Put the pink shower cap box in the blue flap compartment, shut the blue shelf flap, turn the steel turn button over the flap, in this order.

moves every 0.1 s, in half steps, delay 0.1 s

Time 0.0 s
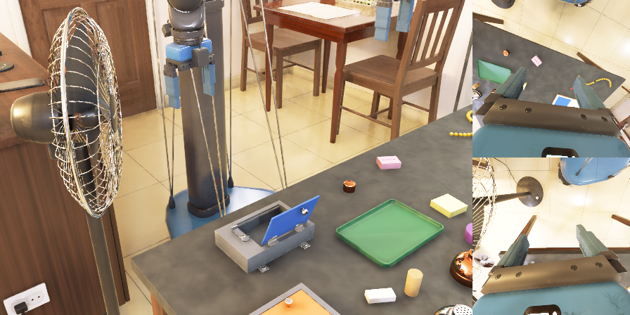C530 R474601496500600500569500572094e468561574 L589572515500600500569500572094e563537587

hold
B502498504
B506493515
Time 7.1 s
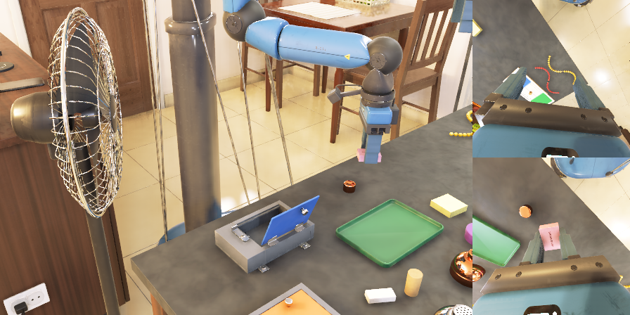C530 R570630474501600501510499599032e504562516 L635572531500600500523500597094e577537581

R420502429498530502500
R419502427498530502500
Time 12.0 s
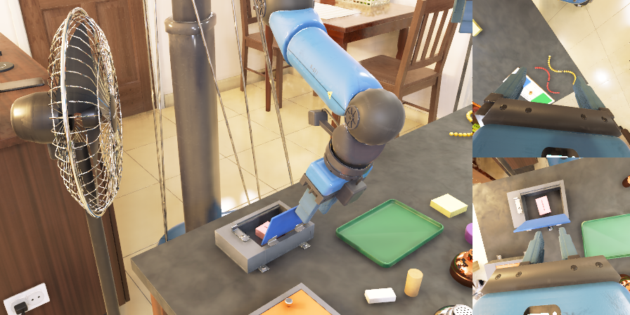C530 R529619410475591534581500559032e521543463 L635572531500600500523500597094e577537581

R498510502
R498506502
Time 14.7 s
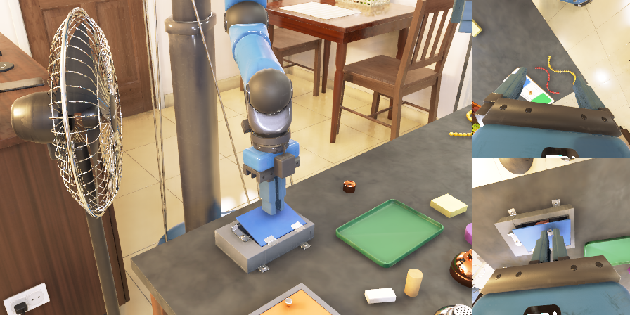C530 R515630429505600494581500559011e505561513 L635572532500600500523500597094e577537581

R498508502498500498500
R498506500498500498521
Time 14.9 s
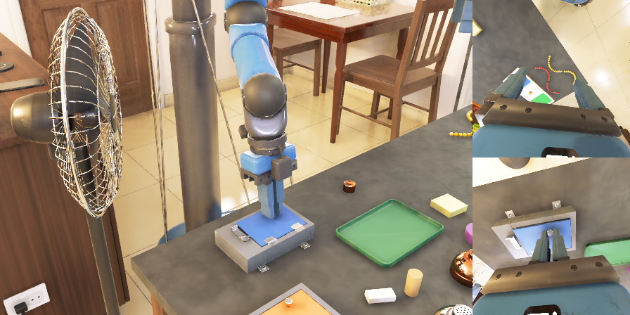C530 R515633430508599490581500559011e505562514 L635572531500600500523500597094e577537581

R498504500
R498502500
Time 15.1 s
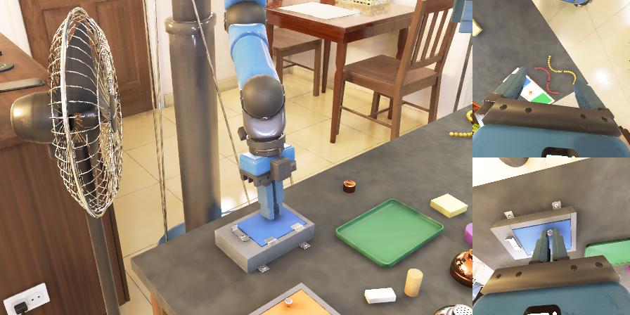C530 R515634430508599489581500559011e505562515 L635572531500600500523500597094e577537581

R498502500500500500500
hold
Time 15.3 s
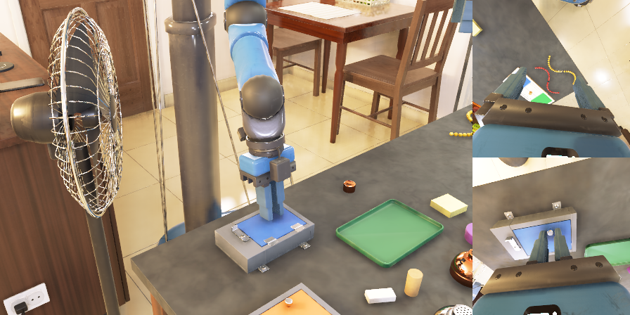C530 R515634430509599489581500559024e505562515 L635572531500600500523500597094e577537581

hold
hold
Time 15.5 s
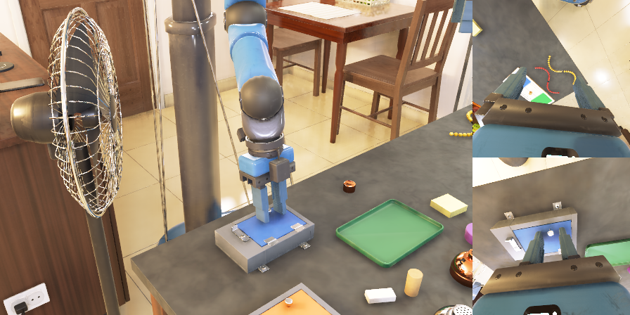C530 R515634430509599489581500559032e505562515 L635572531500600500523500597094e577537581

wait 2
R500486500
R496474499
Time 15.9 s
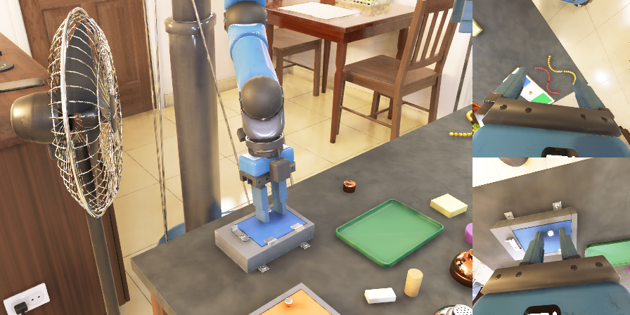C530 R515634430509599489581500559032e505562515 L635572531500600500523500597094e577537581

R475474488505504503500
R453480476509506506500
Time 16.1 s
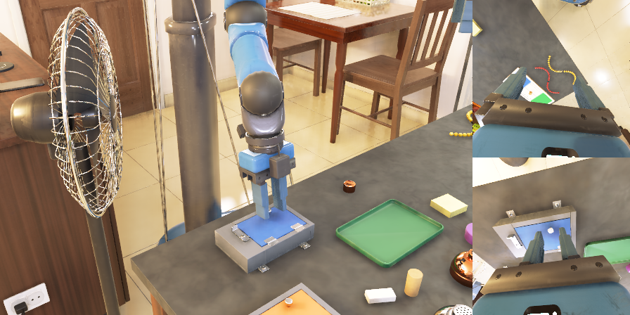C530 R514632430509599488581500559032e505562515 L635572531500600500523500597094e577537581

R441486466512508508500
R439496467514508508500
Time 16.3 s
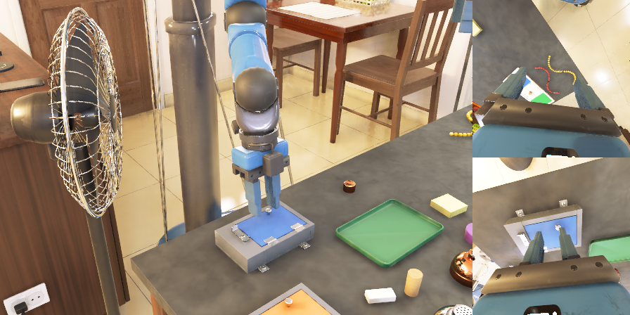C530 R509629427506599491582500557032e505561511 L635572532500600500523500597094e577537581

R446508471512508508500
R460518479507506507500
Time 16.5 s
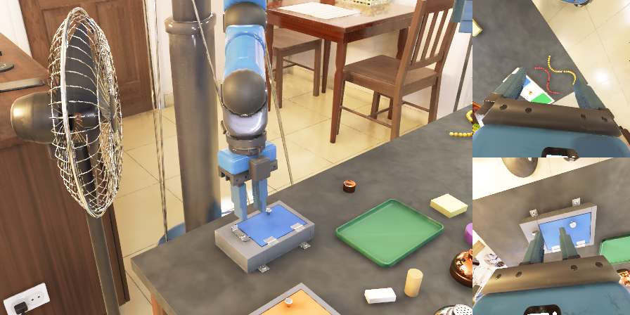C530 R503629424503600496584499554032e504561505 L635572531500600500523500597094e577537581

R478522490
R493522497
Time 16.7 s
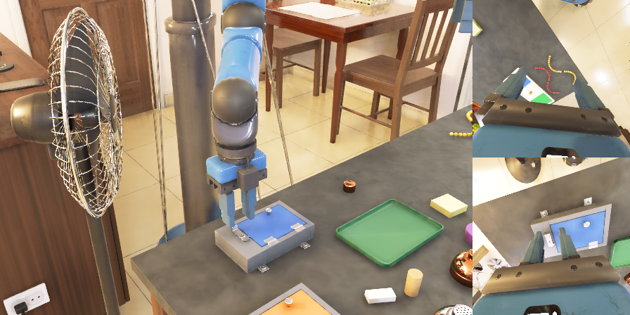C530 R498631421501600500586499552032e503560500 L635572531500600500523500597094e577537581

R500512500500500502500
hold
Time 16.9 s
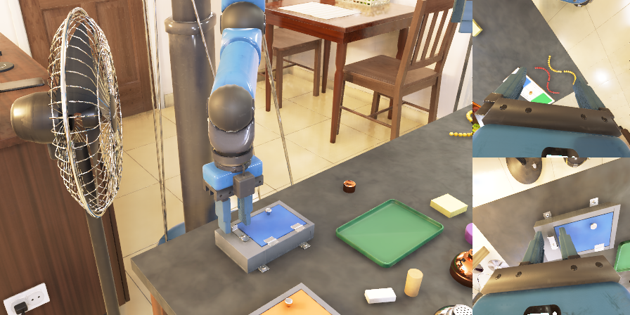C530 R497634421501600500586499552032e503560499 L635572531500600500523500597094e577537581

hold
hold
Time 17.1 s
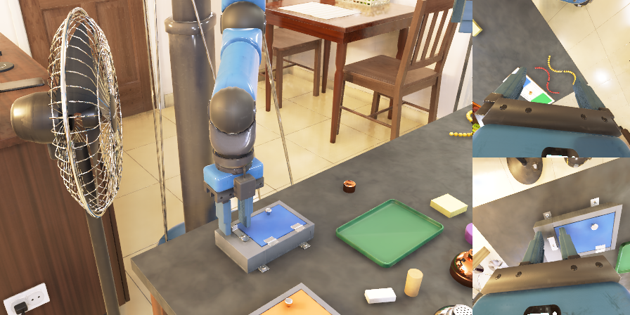C530 R497634421500600500586500552032e503560499 L635572531500600500523500597094e577537581

R507502505500504500500
R514502510500510500500
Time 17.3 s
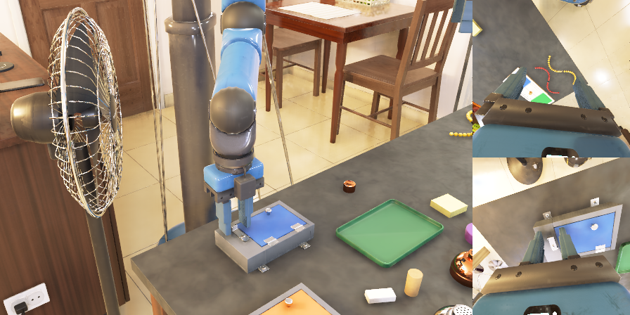C530 R497634421500600500586500551032e503560499 L635572531500600500523500597094e577537581

R518500511500528500500
R520500507500548500500
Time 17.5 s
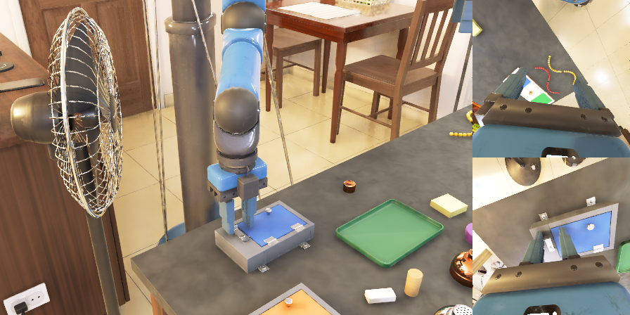C530 R499634422500600500589500546032e504560500 L635572531500600500523500597094e577537581

R523500502500560498500
R524500500500564498500
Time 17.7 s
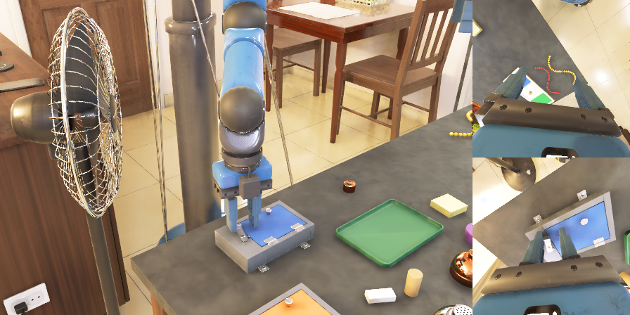C530 R501634422500600500596500527032e504560501 L635572531500600500523500597094e577537581

R524500496500566500500
R523500492500566500500
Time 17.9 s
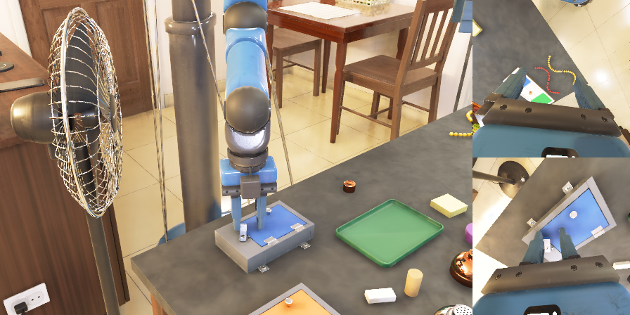C530 R504634422500600500600500502032e504560501 L635572531500600500523500597094e577537581

R522498488500564500500
R520498486500558500500
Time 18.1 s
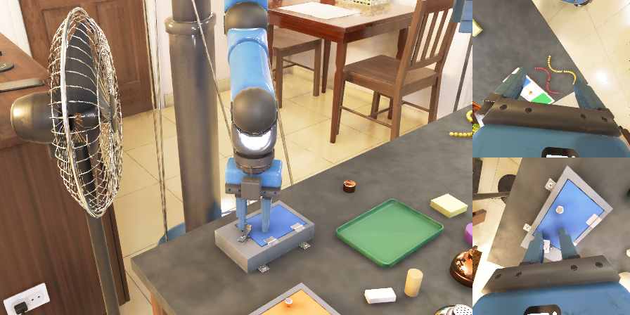C530 R506634421500600500597500477032e505560500 L635572531500600500523500597094e577537581

R514500487500544500500
R508500490500530500500
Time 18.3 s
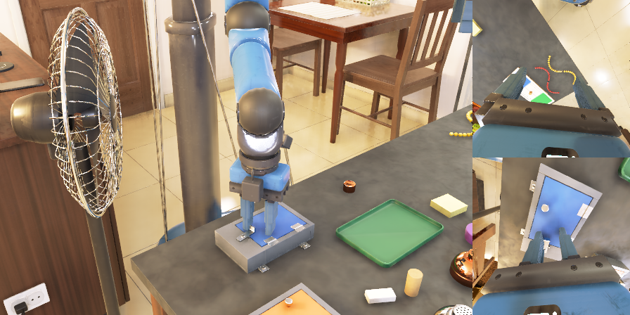C530 R508634419500600500591500458032e505560498 L635572531500600500523500597094e577537581

hold
hold
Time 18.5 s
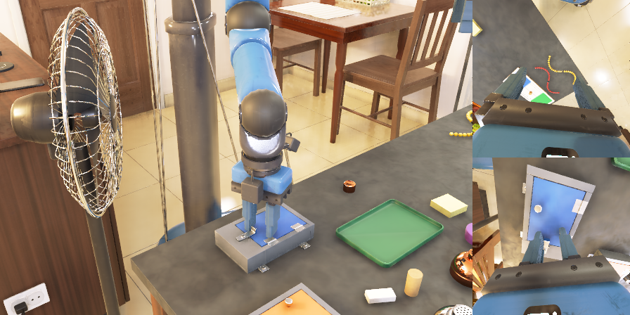C530 R509634419500600500586501449033e506559497 L635572531500600500523500597094e577537581

R502498498498500498500
hold
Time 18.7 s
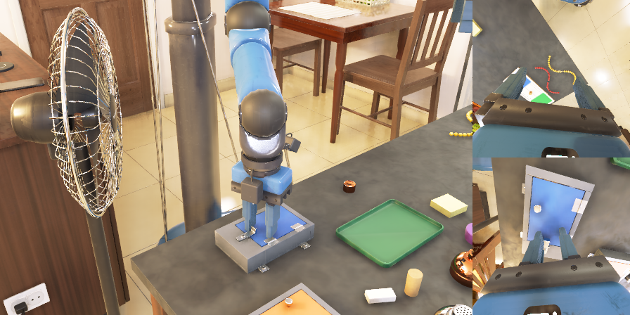C530 R509634419500600500586500449033e506559497 L635572531500600500523500597094e577537581

R502498500500498500504
R496492503500496500500
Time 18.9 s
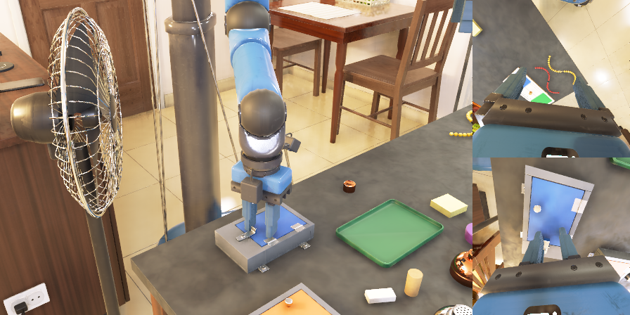C530 R509634419500600500586500449033e505560497 L635572531500600500523500597094e577537581

R492482503500494500522
R494462503
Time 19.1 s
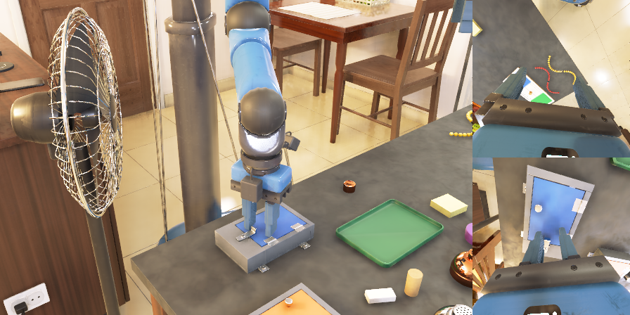C530 R508633419500600500587500450036e505560497 L635572531500600500523500597094e577537581

R496444503500498500540
R498434502500500500530
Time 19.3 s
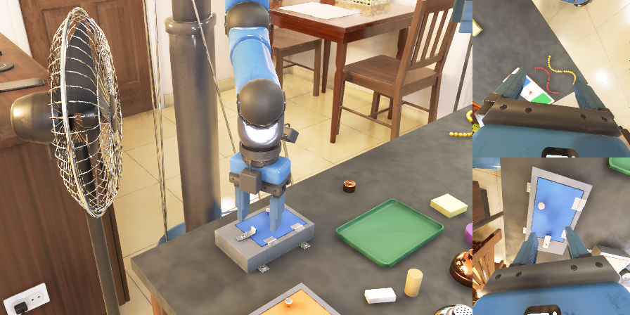C530 R508628419500600500587500451062e505560498 L635572531500600500523500597094e577537581

R500436500500500500525
R500452500
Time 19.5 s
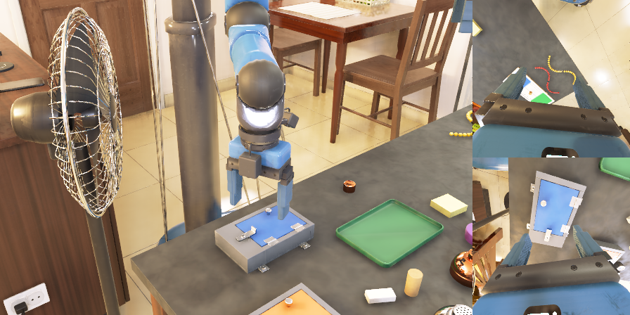C530 R508621419500600500587500451090e505560499 L635572531500600500523500597094e577537581

R500472500
R500488500
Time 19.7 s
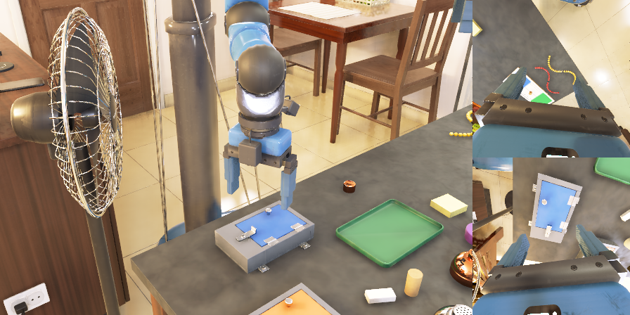C530 R508616419500600499587500451094e505560500 L635572531500600500523500597094e577537581

hold
hold
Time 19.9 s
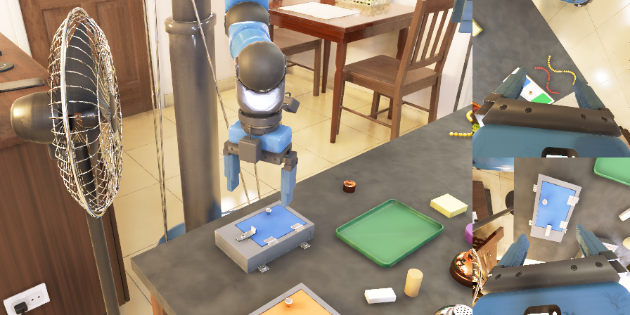C530 R508615419500600500587500451094e505560499 L635572531500600500523500597094e577537581

hold
hold
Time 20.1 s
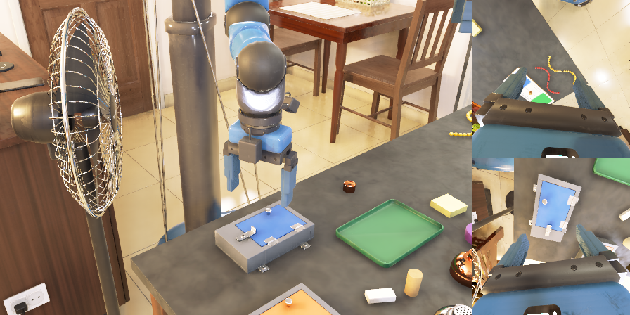C530 R508616419500600500587500451094e505560499 L635572531500600500523500597094e577537581

hold
hold
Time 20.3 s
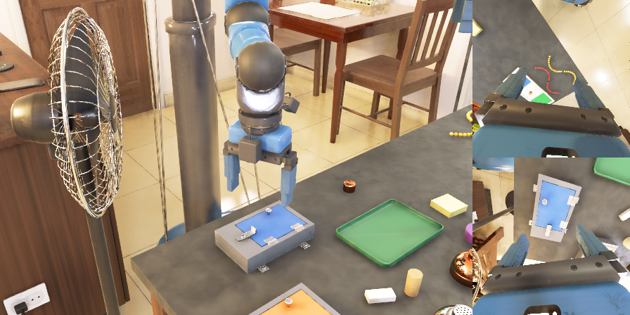C530 R508615419500600500587500451094e505560499 L635572531500600500523500597094e577537581

hold
hold
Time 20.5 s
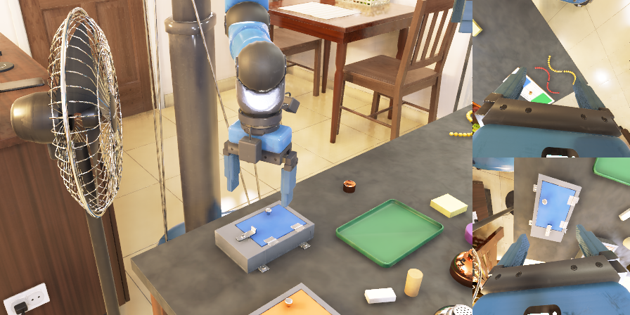C530 R508616419500600500587500451094e505560499 L635572531500600500523500597094e577537581

done
